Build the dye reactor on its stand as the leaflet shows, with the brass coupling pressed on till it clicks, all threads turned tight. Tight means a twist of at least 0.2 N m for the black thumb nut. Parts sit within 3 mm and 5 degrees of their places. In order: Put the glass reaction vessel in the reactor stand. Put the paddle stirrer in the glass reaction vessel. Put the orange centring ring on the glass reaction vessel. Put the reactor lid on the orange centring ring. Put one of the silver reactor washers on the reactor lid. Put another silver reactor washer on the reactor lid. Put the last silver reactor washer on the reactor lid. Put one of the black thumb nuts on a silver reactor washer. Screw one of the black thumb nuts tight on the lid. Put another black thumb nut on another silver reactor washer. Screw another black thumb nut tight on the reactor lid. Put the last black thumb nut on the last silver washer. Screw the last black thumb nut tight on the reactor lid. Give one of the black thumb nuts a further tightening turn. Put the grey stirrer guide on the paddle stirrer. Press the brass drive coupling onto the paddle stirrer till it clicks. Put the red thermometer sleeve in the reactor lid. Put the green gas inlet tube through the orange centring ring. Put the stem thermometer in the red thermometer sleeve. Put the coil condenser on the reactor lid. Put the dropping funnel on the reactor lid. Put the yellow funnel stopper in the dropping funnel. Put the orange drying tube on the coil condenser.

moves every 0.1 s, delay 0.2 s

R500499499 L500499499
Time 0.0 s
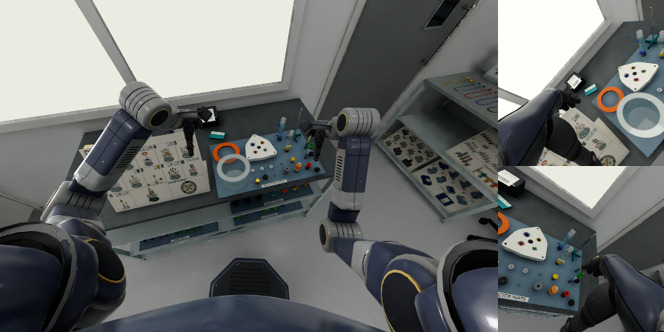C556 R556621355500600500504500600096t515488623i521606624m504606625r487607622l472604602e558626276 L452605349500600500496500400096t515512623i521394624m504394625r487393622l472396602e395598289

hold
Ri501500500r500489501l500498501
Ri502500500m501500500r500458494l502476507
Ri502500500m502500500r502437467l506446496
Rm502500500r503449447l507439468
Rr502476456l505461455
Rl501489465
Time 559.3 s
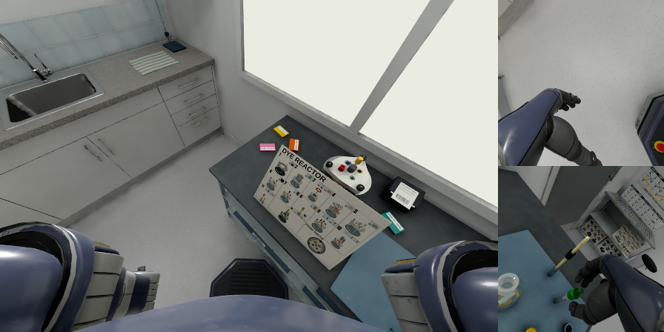C555 R674665175500600500589500454032t515523624i524570625m506570626r490540566l479539560e607606248 L378746237542581460571443459096t515512623i521394624m504394625r487393622l472396602e426633246

hold
hold
Rt500504500i500497500m500495500
Rt500505500i500496500
Ri500496500m500494500
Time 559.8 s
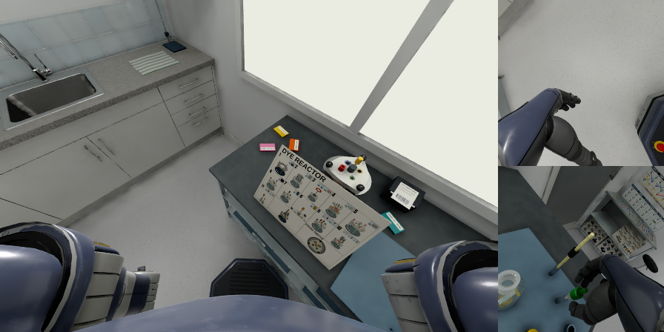C555 R674667175500600500589500454030t515524624i524570625m506569626r490540566l479539560e607606247 L378746237542581460571443459096t515512623i521394624m504394625r487393622l472396602e426633246

Rt500504500i500496500m500494500
Rt500504500i500496500m500494500
Rt500504500i500496500m500494500
Rt500504500i500496500m500494499
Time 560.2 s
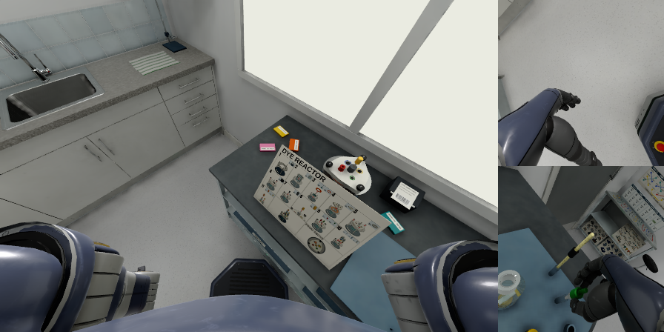C555 R674667175500600500589500454018t515529624i524564625m506561626r490540566l479539560e607606247 L378746237542581460571443459096t515512623i521394624m504394625r487393622l472396602e426633246

Rt500499500i500496500m500499499
Ri500495500
Ri500495500
Ri500495500
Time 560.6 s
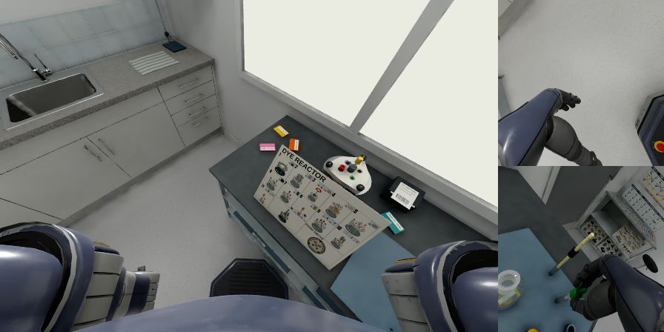C555 R674667175500600500589500454015t515529625i524560625m506559625r490540566l479539560e607606247 L378746237542581460571443459096t515512623i521394624m504394625r487393622l472396602e426633246

Rt501507498i499499499m500498499
Rt501513497i499498498m500496498r500500497l500501498
Rl501500497
R499498500t501512497i499495498m500495498r500500497l501501497
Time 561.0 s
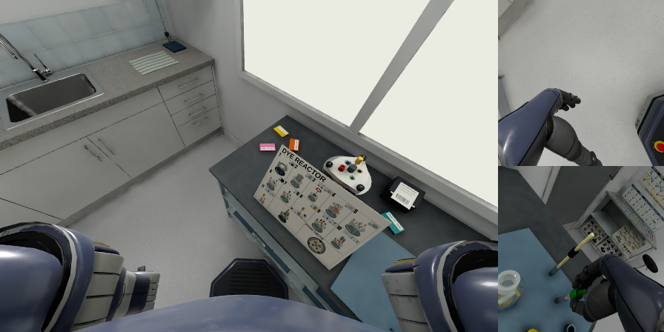C555 R674667175500600500589500454013t515530624i524559625m506558625r490540565l479539559e607606247 L378746237542581460571443459096t515512623i521394624m504394625r487393622l472396602e426633246

R499490500i499493498r500500497l501501497
R500480500m499494498r500500497
R500474500r500500497l500500498
R499472500r500500497l500500498
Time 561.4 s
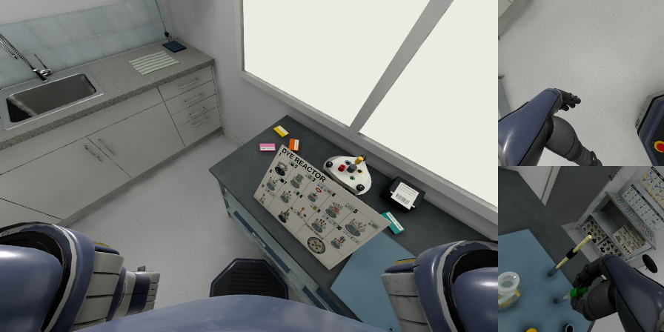C555 R674663175500600500589500454012t515531624i524559625m506559625r490540561l479540555e608606248 L378746237542581460571443459096t515512623i521394624m504394625r487393622l472396602e426633246

R499475500e506490505
R500480500r500501497l500501498
R500489500
hold
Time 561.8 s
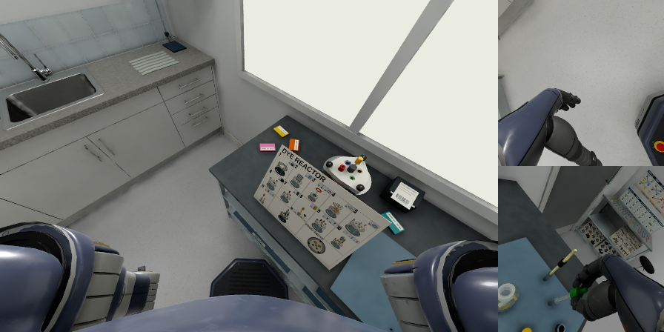C555 R674652175500600500589500454012t515531624i524558625m506558625r490540558l479540553e610602250 L379746237542581460571443459096t515512623i521394624m504394625r487393622l472396602e426633246

Rr499501499l500501499
hold
R499497500
R499489500500499499500r500502499l500500499
R499478501500498499500
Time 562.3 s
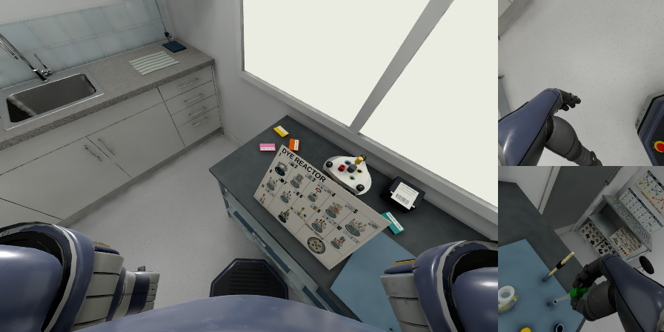C555 R674651175500600500589500454012t515531624i524558625m506558625r490542556l478542552e610602250 L378746237542581460571443459096t515512623i521394624m504394625r487393622l472396602e426633246

R498466506500497500500
R497458513500495501500
R495458524500494500500t500512497e505487518
R492463535501494500500t500513496i498493497m500493497
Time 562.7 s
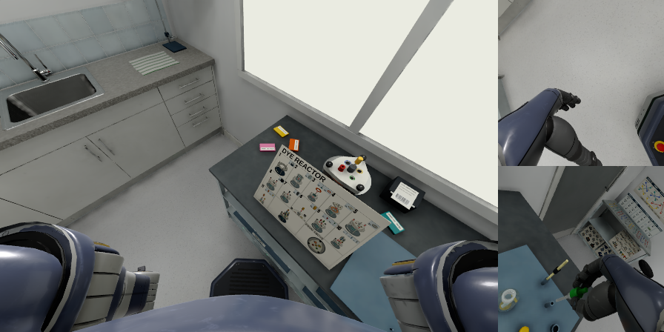C555 R674638178500600500591500459012t515531624i524558625m506558625r490543556l478542551e612598252 L378746237542581460571443459096t515512623i521394624m504394625r487393622l472396602e426633246

R490473544501494501500t501515495i498492497
R489483550500494501500t501516495m500492496
R489491553500494500500e481506537
R489494553501495500500e479505536
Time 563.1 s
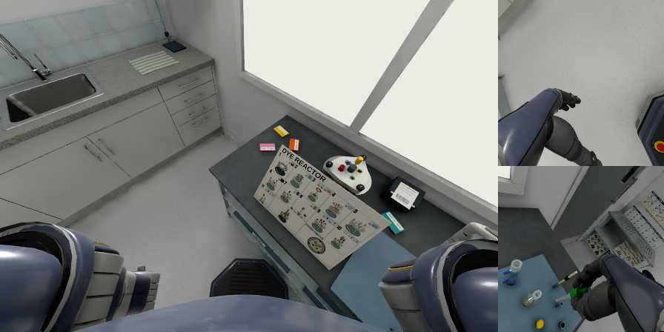C555 R670625199500600500595499468011t515532624i523558625m506558625r490543556l478542551e609597266 L378746237542581460571443459096t515512623i521394624m504394625r487393622l472396602e426633246

R489495552501495501500e476506534
R489496553501495501500e474507531
R488495552501495501500e472506530
R487495552501495501500e470506528
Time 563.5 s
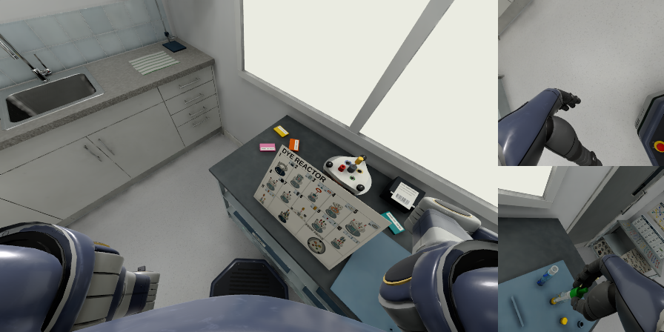C555 R665623222500600500597500475011t515532624i523558625m506558625r490543556l478542551e599600281 L378746237542581460571443459096t515512623i521394624m504394625r487393622l472396602e426633246

R486495552500495500500e468505525
R485495551500495500500e466505523
R483495550501495500500e466504520
R482495549501495501500
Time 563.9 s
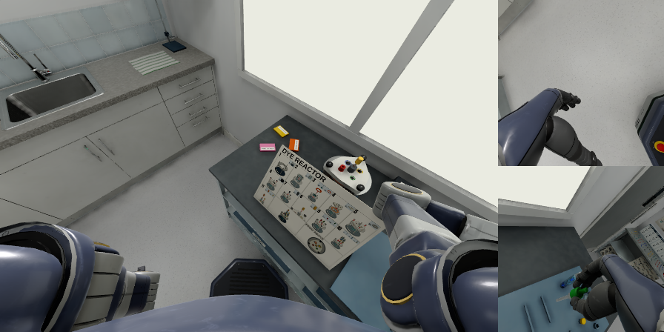C555 R660621243500600500598500482011t515532624i523558625m506558625r490543556l478542551e584603292 L379746237542581460571443459096t515512623i521394624m504394625r487393622l472396602e426633246

R480495549501495501500
R479495549500495500500
R478494548500495500500
R476494547501495501500e464500509
